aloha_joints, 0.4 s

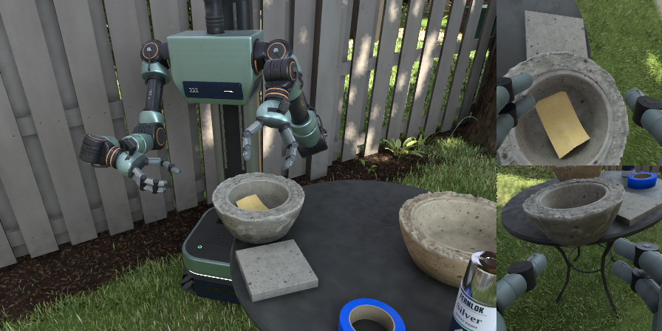R joints 33 -7 78 68 -94 25, 579 34 847, 1 96 -29, 100 -3 -8, 61, tips 0 -39 145, 12 39 147, -12 39 147. L joints 33 26 120 28 -109 132, 585 318 933, 65 -1 -76, 36 -88 32, 84, tips 0 51 145, 12 -50 147, -12 -50 147. Torso joints 531. Camera 1401 528 1330, -86 -27 -44, -28 96 -4
[0.577, 0.450, 2.098, 0.482, -1.903, 2.307, 0.66, 0.000, 0.051, 0.145, 0.012, -0.050, 0.147, -0.012, -0.050, 0.147, 0.581, -0.114, 1.358, 1.184, -1.646, 0.443, 0.48, 0.000, -0.039, 0.145, 0.012, 0.039, 0.147, -0.012, 0.039, 0.147, 0.531]

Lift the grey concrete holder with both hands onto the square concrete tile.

[0.507, 0.793, 2.117, 0.804, -1.691, 2.400, 0.66, 0.000, 0.051, 0.145, 0.012, -0.049, 0.147, -0.012, -0.049, 0.147, 0.914, -0.216, 0.855, 1.212, -1.662, 0.326, 0.48, 0.000, -0.040, 0.145, 0.012, 0.039, 0.146, -0.012, 0.039, 0.146, 0.531]
